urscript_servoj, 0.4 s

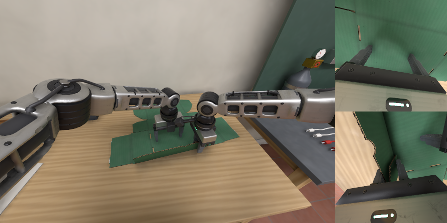R joints 88 36 -104 100 85 -74 -36, 435 -139 36, 1 1 -100, 98 18 1, 29. L joints 88 -2 -113 57 101 -70 68, 509 -24 15, 1 0 -100, 18 -98 0, 100. Torso joints 361. Base. Camera 123 -3 466, 78 -3 -62, -4 -100 0
servoj([1.5330, 0.6361, -1.8235, 1.7531, 1.4902, -1.2984, -0.6218]) # right
rq_move(188) # right
servoj([1.5379, -0.0335, -1.9694, 0.9974, 1.7596, -1.2186, 1.1868]) # left
rq_move(24) # left
set_torso([0.361])
set_base([0.000, 0.000, 0.0000])

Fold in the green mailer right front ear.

servoj([1.5289, 0.6342, -1.8234, 1.7409, 1.4972, -1.3008, -0.6308]) # right
rq_move(222) # right
servoj([1.5035, -0.0377, -1.9818, 0.9795, 1.7508, -1.1906, 1.1760]) # left
rq_move(23) # left
set_torso([0.359])
set_base([0.000, 0.000, -0.0002])
